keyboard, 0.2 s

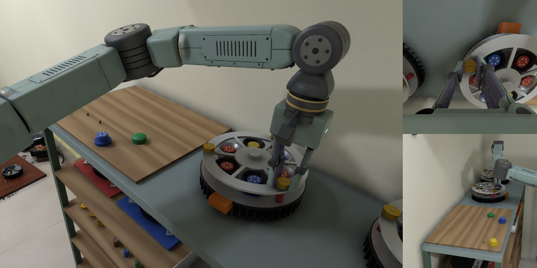R 181 332 423, 0 100 0, -80 0 60, 25. Base. Camera 433, 3 50 86, 100 -7 0

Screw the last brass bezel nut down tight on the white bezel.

> e24 x3
